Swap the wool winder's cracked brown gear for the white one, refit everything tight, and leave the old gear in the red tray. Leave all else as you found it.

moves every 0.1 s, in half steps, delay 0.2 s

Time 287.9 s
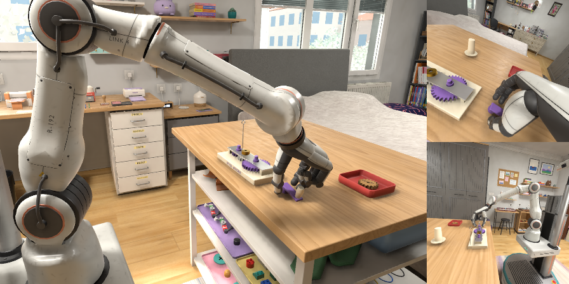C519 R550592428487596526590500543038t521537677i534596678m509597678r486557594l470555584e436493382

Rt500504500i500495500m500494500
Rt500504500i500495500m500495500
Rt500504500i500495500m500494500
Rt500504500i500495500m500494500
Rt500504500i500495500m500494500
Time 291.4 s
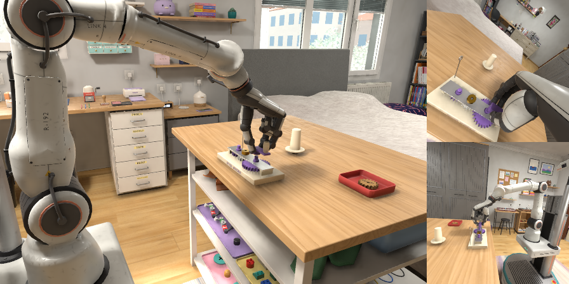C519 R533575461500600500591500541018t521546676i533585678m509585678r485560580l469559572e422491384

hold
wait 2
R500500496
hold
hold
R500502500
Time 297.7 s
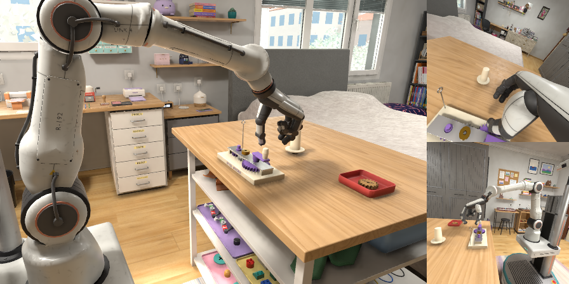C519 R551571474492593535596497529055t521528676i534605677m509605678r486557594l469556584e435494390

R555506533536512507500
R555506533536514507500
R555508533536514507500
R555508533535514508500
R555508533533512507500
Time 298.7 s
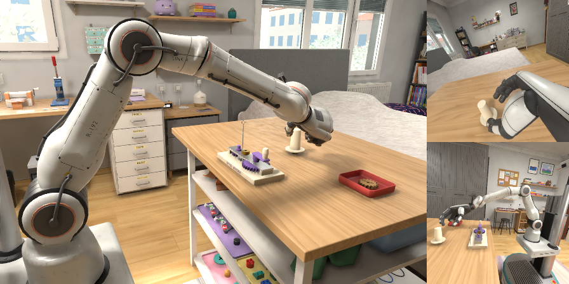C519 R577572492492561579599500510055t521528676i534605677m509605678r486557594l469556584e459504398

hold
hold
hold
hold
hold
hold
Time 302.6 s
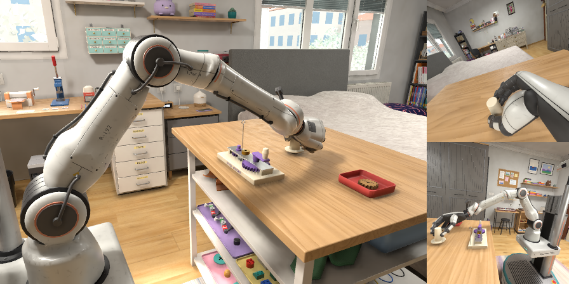C519 R577582507493558581600500509034t521536677i534588678m509593678r486557594l469556584e465510406

Rt501512498i499495498m500495498r500500498l501500499
Rt502521496i498493497m500491497r500500496l501501496
Rt502524494i498490496m499490496r500500496
R499496497i498489496m499490496r500500496l501501496
R499486497t502522494i498487496m499489496r500500496l501501497
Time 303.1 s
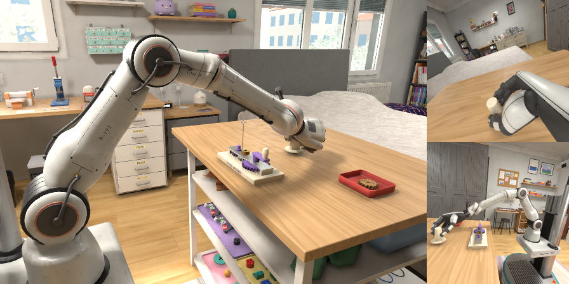C519 R577582507493558581600500509029t522539676i534587678m509591677r486557591l470557582e465510406

R498478499r500500496l501501497
R497476498r500501496l500501497
R498482499r500501496l500501497
R499492497
Rt502523494r499501496l500501497
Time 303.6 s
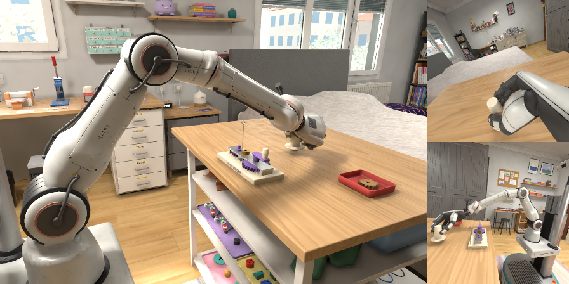C519 R577578507493558581600500509028t522539676i534586678m508590677r486558585l470558577e463508405

hold
hold
R481496493r500502498l500500498
R460490484500498500500
R438482475500496500500
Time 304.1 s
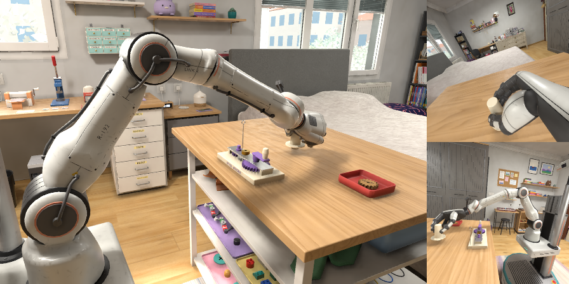C519 R577577507493558581600500509028t521539677i534586678m508590677r486558581l469559573e462508404

R422480469500494500500t502526493i498486496m500488496r500502499
R407476464500492500500t502529491i498484495m500486495
R399476461500492500500t502531490
R399474461499492502500i497484494
R399476461499490502500
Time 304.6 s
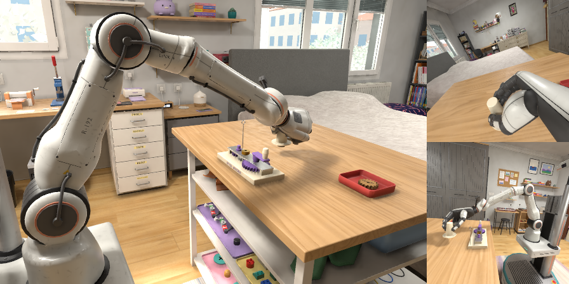C519 R554571498491558581599499512028t521539676i534585678m509590678r486561579l469559572e445497395

R399476461499490502500t503530490m499485494
R402476461499490502500
R415478467499490502500
R430486472
R454502483499494502500
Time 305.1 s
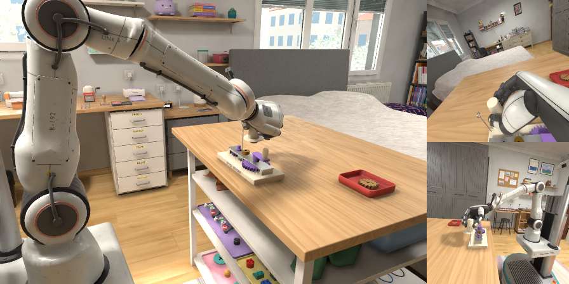C519 R528564489486558580598499518027t521539676i534585678m509590678r486561579l469559572e422491383

R478512490
R493512496
hold
hold
hold
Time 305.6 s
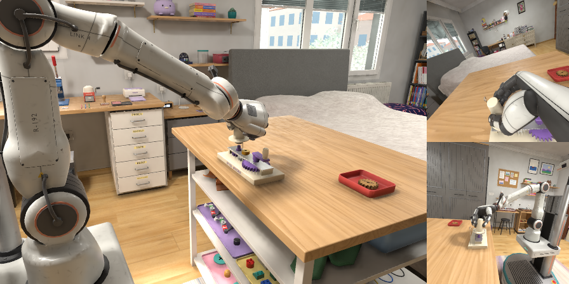C519 R521565486484559579598500520027t521539676i534585678m509590678r486561579l469559572e417491381

hold
Rt504530491
R501502498
hold
hold
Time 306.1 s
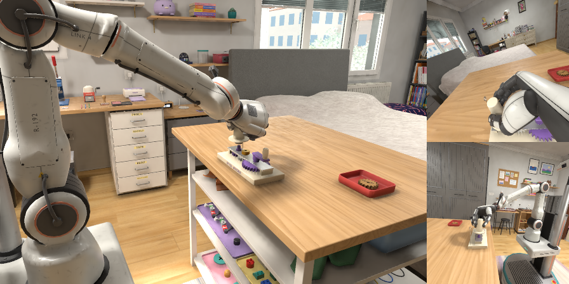C519 R521565486483559579598500521027t521539676i534585678m509590678r486561579l469559572e418491381

R498502499
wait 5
R501504498
R506506499497500501500
R507508500
R504510500497500501500
R500514500
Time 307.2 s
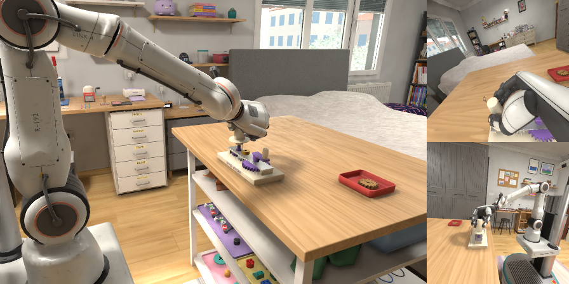C519 R522566486483560578598501521027t521539676i534585678m509590678r486561579l469559572e419491381

R498514499t505531490
R499514497
R499518497
R498522499
R496524500t501530491
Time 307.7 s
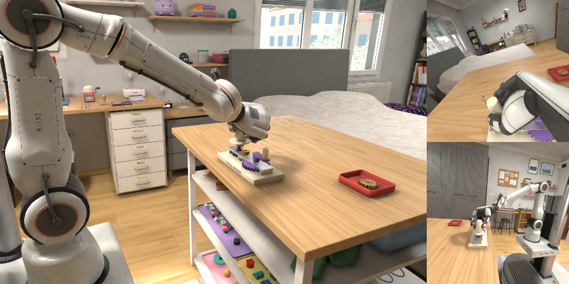C519 R523568486483560578598501520027t524540676i534586678m509590677r486561579l469559572e420491382

R496528500
R496528500
R498518499
R498524499
R498528499
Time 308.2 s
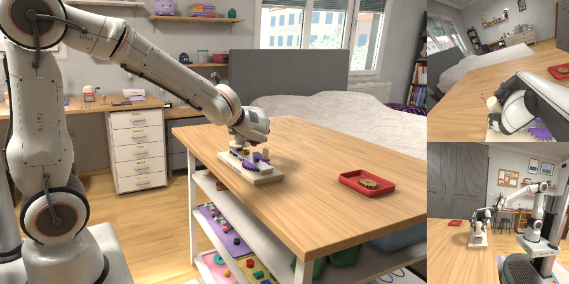C519 R522571486483560578598501520027t524539676i534586678m509589677r486561579l469559572e421491383

R498530499
R498534499
R500502500500500500500
R500500500497500501500
R499504502
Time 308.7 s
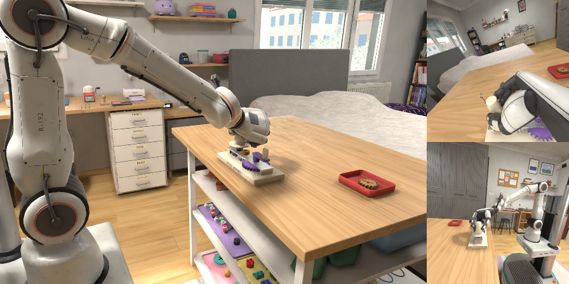C519 R523571486483560579598500521027t525539676i534586678m509589677r486561579l469559572e421491383

R500504500500500500500
hold
hold
R498502499499500502500
R497498501
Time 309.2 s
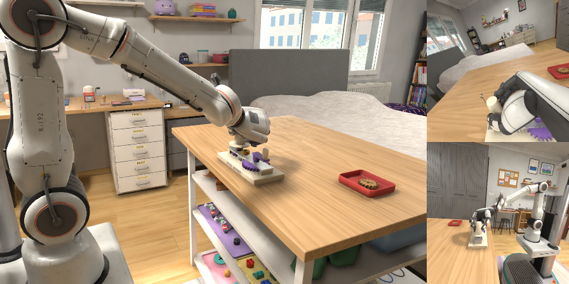C519 R523571486483560578598501521027t525539676i534586678m509589677r486561579l469559572e421491383

R497496501
R498494499
Rt502531490i497484495
R501496498
hold
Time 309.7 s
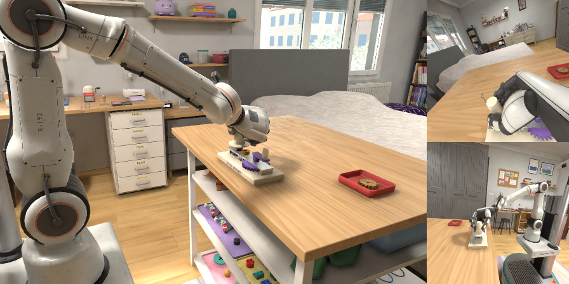C519 R522570486483561578598502521027t524539676i534586678m509589677r486561579l469559572e421491382

hold
R501500498t502516496i499492497m500493497
R501502498t500501500i501500500m500499500
R499504497t500499500i500501500m500501500
Rt500499500i500502500m500502500
R498504499t500499500i499502500m500503500
R499502497t500498500i500503500m500503500
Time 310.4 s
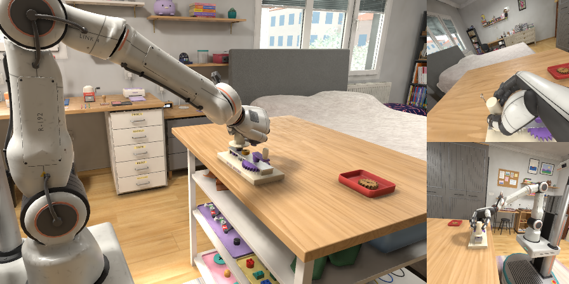C519 R522570486483560578598502521032t524536677i534587679m509591677r486561579l469559572e421491382

R501492487t499493499i500512499m500508500r500498505l501498505
R505482477t498488500i500517500m500513501l500498504
R506472468t498487500i500518500m500515501r500497510l501497508
R508466462t499493500m500510500r500499506l501499505
R510460452t499498500r499500505
